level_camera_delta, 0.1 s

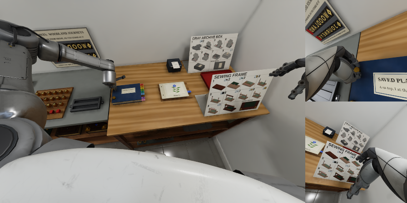R 528 311 283, 0 100 0, 16 0 99, 104, tips 9 -10 133, 25 112 135, 7 113 135, -11 113 131. L -306 633 531, 1 100 1, 61 0 -79, 14, tips 16 -37 133, 25 -65 135, 7 -67 134, -11 -44 68. Base. Head 9 57. Camera 1564, 0 84 54, 100 0 0

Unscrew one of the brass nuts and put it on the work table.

R500500500500500500500 L501501499499448500486t504464483i497520492m499518492r500500498 B500500500
